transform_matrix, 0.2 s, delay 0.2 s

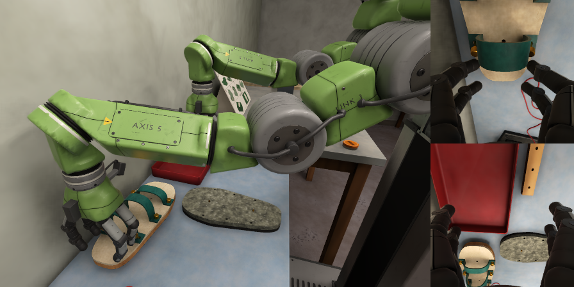R 493 -49 899, 0 0 -100, -100 -8 0, 126, tips 18 -74 146, 18 74 147, -18 74 147, -18 -75 146. L 567 329 841, -1 0 -100, -100 1 1, 65, tips 19 41 147, 18 -39 147, -18 -39 147, -18 38 147. Base. Camera 285 569 1224, 23 -85 -47, -96 -27 2
right matrix: 0.083 -0.997 -0.002 0.493 -0.997 -0.083 -0.001 -0.049 0.001 0.002 -1.000 0.899; gripper: 0.126; thumb: 0.018 -0.074 0.146; index: 0.018 0.074 0.147; middle: -0.018 0.074 0.147; ring: -0.018 -0.075 0.146
left matrix: -0.006 -1.000 -0.006 0.567 -1.000 0.006 -0.004 0.329 0.004 0.006 -1.000 0.841; gripper: 0.065; thumb: 0.019 0.041 0.147; index: 0.018 -0.039 0.147; middle: -0.018 -0.039 0.147; ring: -0.018 0.038 0.147
base: 0.000 0.000 0.000

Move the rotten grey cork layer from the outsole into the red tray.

right matrix: 0.083 -0.997 -0.002 0.494 -0.997 -0.083 -0.001 -0.049 0.001 0.002 -1.000 0.899; middle: -0.018 0.074 0.146; ring: -0.018 -0.074 0.146
left matrix: -0.006 -1.000 -0.005 0.567 -1.000 0.006 -0.001 0.322 0.001 0.005 -1.000 0.837; thumb: 0.019 0.040 0.147; index: 0.018 -0.040 0.147; middle: -0.018 -0.040 0.147; ring: -0.018 0.040 0.147
